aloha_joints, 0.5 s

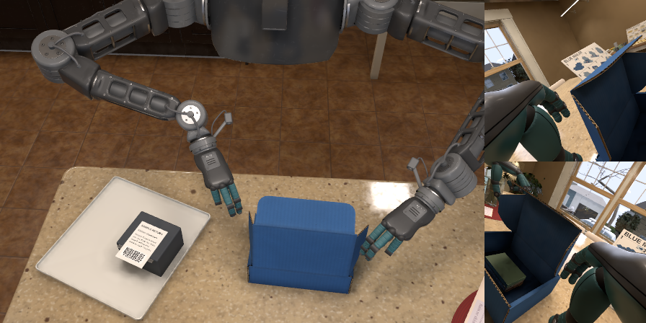R joints 80 58 -106 135 17 -50 84, 443 -83 156, 18 23 -96, 89 37 26, 57, tips 14 11 124, 24 82 125, 6 83 125, -10 40 66. L joints 71 73 -88 104 -53 19 137, 566 244 181, 21 -40 -89, -70 58 -42, 57, tips 15 -11 124, 24 -83 126, 7 -83 125, -10 -40 66. Torso joints 485. Base. Camera 1222 31 1150, -67 -7 -74, -8 100 -2
[1.233, 1.266, -1.539, 1.812, -0.917, 0.340, 2.391, 0.60, 0.015, -0.011, 0.124, 0.024, -0.083, 0.126, 0.007, -0.083, 0.125, -0.010, -0.040, 0.066, 1.405, 1.017, -1.849, 2.353, 0.304, -0.868, 1.472, 0.59, 0.014, 0.011, 0.124, 0.024, 0.082, 0.125, 0.006, 0.083, 0.125, -0.010, 0.040, 0.066, 0.485, 0.000, 0.000, 0.000]

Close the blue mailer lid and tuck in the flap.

[1.231, 1.265, -1.539, 1.811, -0.916, 0.339, 2.389, 0.60, 0.015, -0.011, 0.124, 0.024, -0.083, 0.126, 0.007, -0.083, 0.125, -0.010, -0.040, 0.065, 1.475, 0.968, -1.855, 2.046, 0.364, -0.406, 1.320, 0.59, 0.015, 0.010, 0.124, 0.024, 0.083, 0.125, 0.006, 0.083, 0.125, -0.010, 0.040, 0.065, 0.486, 0.000, 0.000, 0.000]
